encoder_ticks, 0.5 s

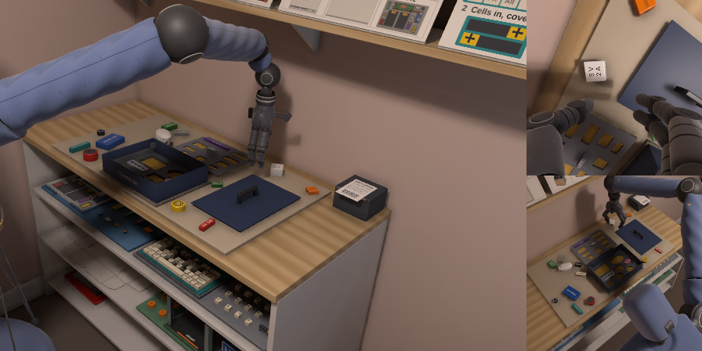R joints 121 28 -131 79 -70 32 -84, 910 -286 91, -1 1 -100, -76 -65 0, 67, tips 0 -45 177, 15 44 178, -15 44 178. Torso joints 498. Base. Camera 12 -1432 782, 55 69 -47, 80 -59 7
3425,2362,554,2945,1252,2413,1097,67,0,-45,177,15,44,178,-15,44,178,498,0,0,2048

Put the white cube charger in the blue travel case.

3381,2304,517,2804,1266,2453,956,67,0,-46,177,15,44,178,-15,44,178,497,0,0,2048
